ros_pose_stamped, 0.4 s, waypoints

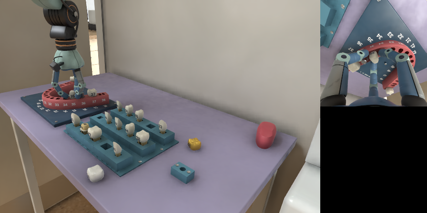R 419 188 62, 1 0 -100, -19 98 0, 28, tips 0 -22 146, 19 11 147, -19 11 146. Base. Camera 94 -510 335, 68 62 -40, 68 -73 4
pose: {position: {x: 0.4189, y: 0.1877, z: 0.0622}, orientation: {x: -0.093, y: 0.996, z: 0.002, w: 0.007}}
gripper: {position: 0.0276}
thumb: {thumb_x: 0.0000, thumb_y: -0.0220, thumb_z: 0.1459}
index: {index_x: 0.0189, index_y: 0.0112, index_z: 0.1466}
middle: {middle_x: -0.0187, middle_y: 0.0105, middle_z: 0.1463}
base: {forward: 0.0000, left: 0.0000, turn_left: 0.000}

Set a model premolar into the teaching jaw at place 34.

pose: {position: {x: 0.4189, y: 0.1877, z: 0.0792}, orientation: {x: -0.093, y: 0.996, z: 0.002, w: 0.007}}
gripper: {position: 0.0295}
thumb: {thumb_x: 0.0000, thumb_y: -0.0230, thumb_z: 0.1469}
index: {index_x: 0.0195, index_y: 0.0114, index_z: 0.1465}
middle: {middle_x: -0.0192, middle_y: 0.0107, middle_z: 0.1463}
base: {forward: -0.0001, left: -0.0001, turn_left: 0.000}
